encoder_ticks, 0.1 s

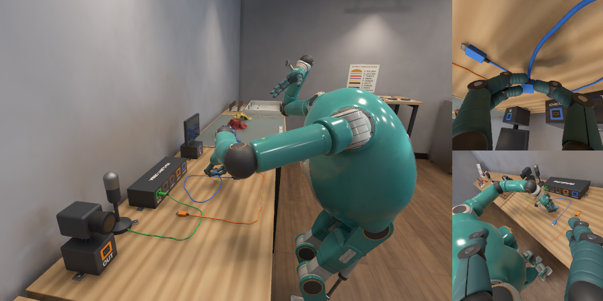R joints 52 68 57 143 -45 96 -38, 231 -211 399, 40 77 -50, 71 -60 -37, 126, tips 0 -75 146, 12 74 147, -12 74 147. L joints 87 50 -69 107 -110 62 122, 507 10 44, 24 -39 -89, 73 67 -10, 11, tips 0 17 131, 12 -8 131, -12 -14 132. Torso joints 431. Base. Camera 269 982 518, 19 -92 -34, -98 -20 0
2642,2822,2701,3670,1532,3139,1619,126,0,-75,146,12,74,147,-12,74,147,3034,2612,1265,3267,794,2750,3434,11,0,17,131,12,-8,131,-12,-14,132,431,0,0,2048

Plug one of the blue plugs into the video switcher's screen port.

2642,2822,2702,3670,1531,3139,1619,126,0,-75,146,12,74,147,-12,74,147,3042,2554,1266,3245,694,2808,3644,0,0,-3,117,12,8,122,-12,3,122,431,0,0,2048
